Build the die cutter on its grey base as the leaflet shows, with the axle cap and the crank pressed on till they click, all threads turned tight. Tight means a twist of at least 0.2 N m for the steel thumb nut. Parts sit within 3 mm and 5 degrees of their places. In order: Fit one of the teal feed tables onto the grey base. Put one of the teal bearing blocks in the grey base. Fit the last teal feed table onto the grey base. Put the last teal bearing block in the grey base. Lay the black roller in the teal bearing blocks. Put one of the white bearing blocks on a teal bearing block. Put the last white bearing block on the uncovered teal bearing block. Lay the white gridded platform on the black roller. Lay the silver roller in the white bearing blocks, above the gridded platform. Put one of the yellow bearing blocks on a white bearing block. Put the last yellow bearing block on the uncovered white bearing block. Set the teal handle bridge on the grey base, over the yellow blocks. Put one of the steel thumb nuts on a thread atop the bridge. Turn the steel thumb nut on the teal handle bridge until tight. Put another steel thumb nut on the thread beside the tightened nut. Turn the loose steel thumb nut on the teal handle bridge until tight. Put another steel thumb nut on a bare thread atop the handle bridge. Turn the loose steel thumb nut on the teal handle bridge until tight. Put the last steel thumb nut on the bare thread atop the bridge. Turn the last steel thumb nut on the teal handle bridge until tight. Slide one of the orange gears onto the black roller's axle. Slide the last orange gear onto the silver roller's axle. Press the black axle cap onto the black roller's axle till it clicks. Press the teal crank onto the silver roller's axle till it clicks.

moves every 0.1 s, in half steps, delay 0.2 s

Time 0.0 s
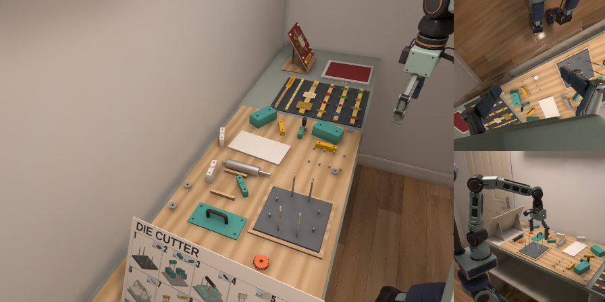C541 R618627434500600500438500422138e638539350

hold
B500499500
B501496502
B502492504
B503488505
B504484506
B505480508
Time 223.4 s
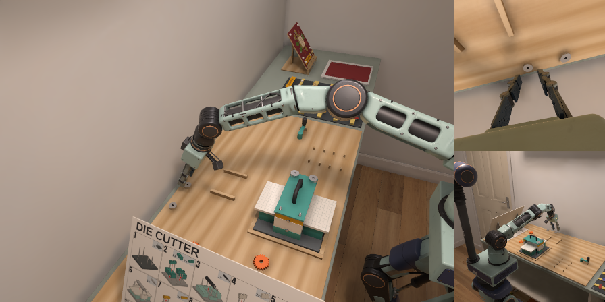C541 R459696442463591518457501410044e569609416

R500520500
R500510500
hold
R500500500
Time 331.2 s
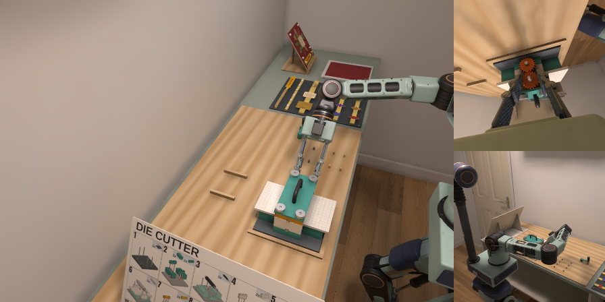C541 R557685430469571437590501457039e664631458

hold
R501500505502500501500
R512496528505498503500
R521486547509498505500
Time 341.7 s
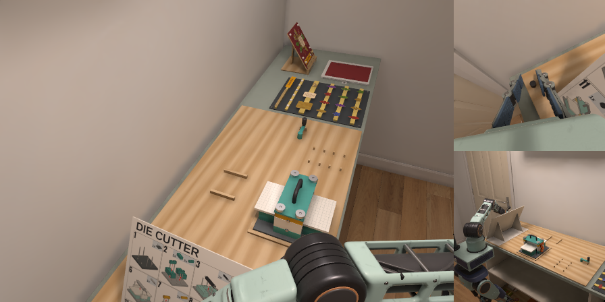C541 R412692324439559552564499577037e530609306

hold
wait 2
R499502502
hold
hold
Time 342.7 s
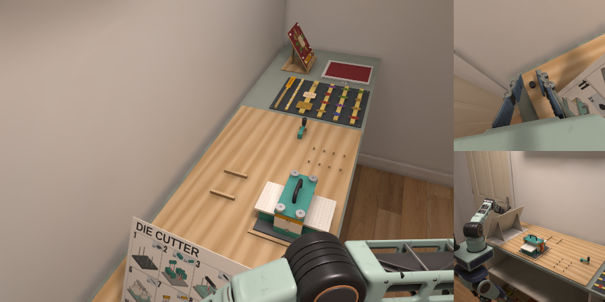C541 R412693324439559552564499577037e530610306

R500532500
R500520500
R500510500
hold
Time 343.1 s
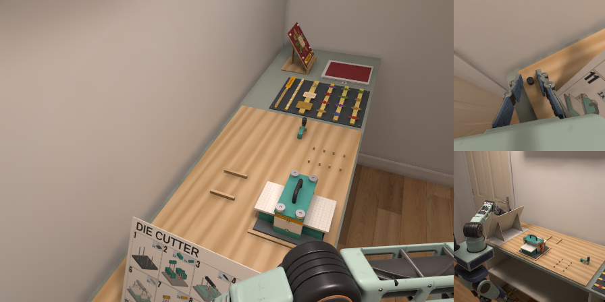C541 R412700325439560552564499577037e529615305

hold
hold
R500500500498500499464
hold
hold
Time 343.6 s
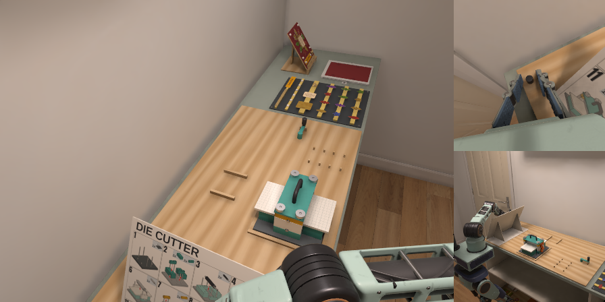C541 R412701325439560552564499577037e529615306

hold
hold
hold
hold
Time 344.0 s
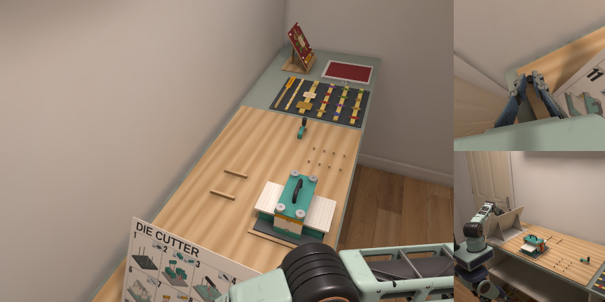C541 R412701325439560552564499577017e529615306

hold
hold
hold
R499500497
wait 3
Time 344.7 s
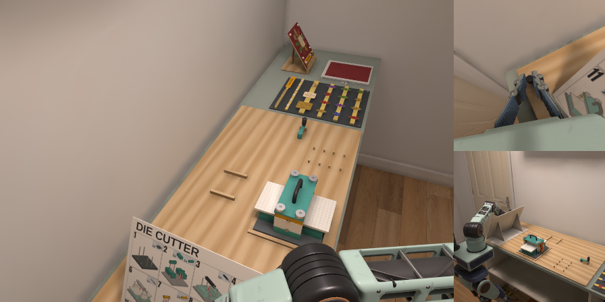C541 R412701324439560552564499577017e529615306

R505472503497500501500
R510440506492502498500
R518416513480506495500
R527414518470510492500
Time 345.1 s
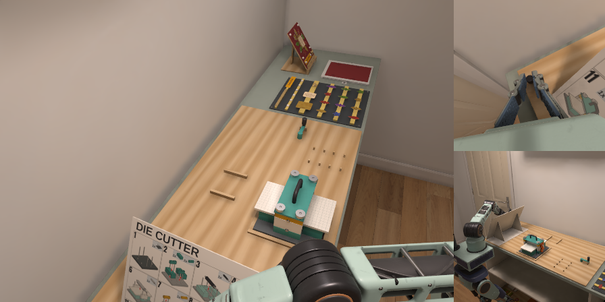C541 R413695325439561550564501576017e530608307

R529408522466512491500
R531406523466514491500
R532404524467516490500e530442567
R533402522468516488500e530454559
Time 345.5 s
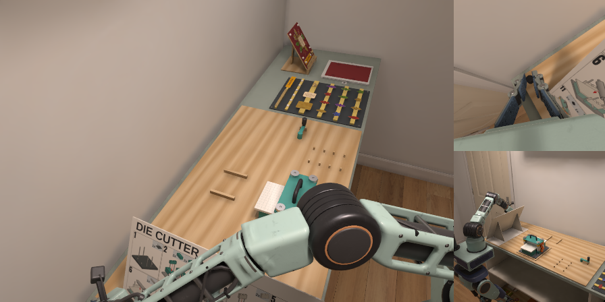C541 R419675329446575539571515569017e536590320

R534398525469518489500e531460551
R534400525471518490500
R532400524473518491500
R532400524476518490500
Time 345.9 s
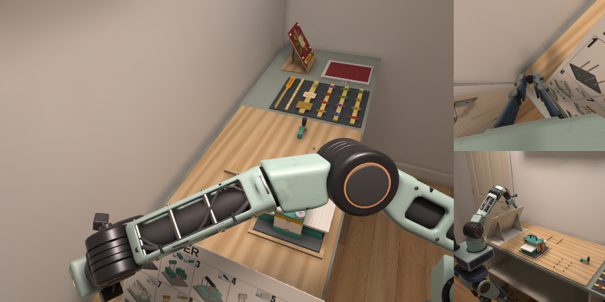C541 R427653334456586527580524554017e543580331

R535400528477518491500
R538404530477518491500
R547414539479518492500
R556432551482518492500
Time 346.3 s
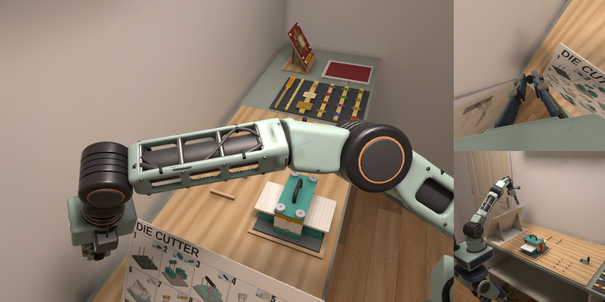C541 R434632340464592516588527539017e547576334

R566462565483518493500
R573492573483518493500
R573514578483518493500
R571526577485518494500
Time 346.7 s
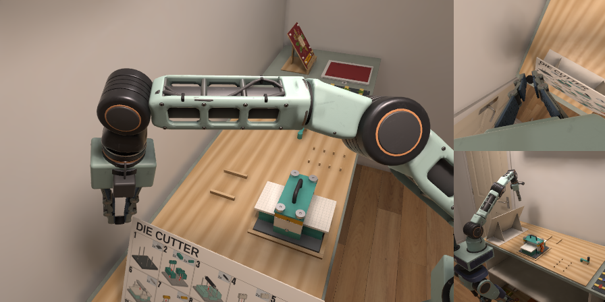C541 R448623353470595509593527523017e556569343

R570534574487516495500e558480555
R570532574489516496500
R571532577489516496500
R572532575488514497500
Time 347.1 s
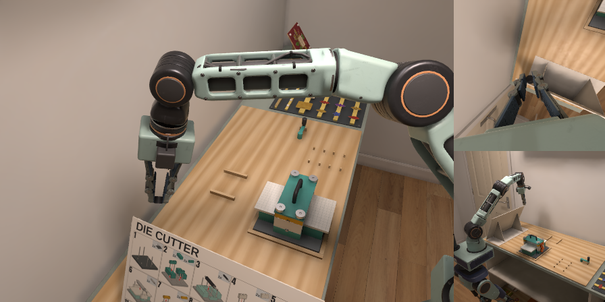C541 R464629369474597503596526508017e569563355

R572534575488514497500
R570532574488514497500
R568532573488514497500
R569532576488512497500
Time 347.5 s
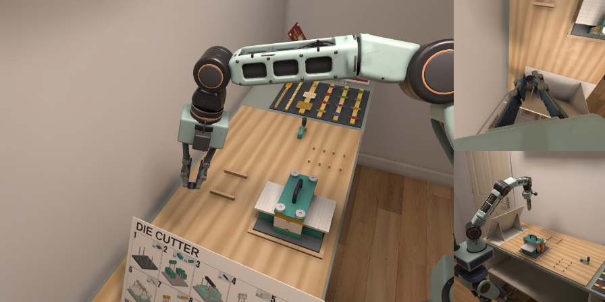C541 R480636386475597496597524495017e581561363

R572532575488512497500
R572532575488512497500
R568532573487512499500
R569534576485512498500
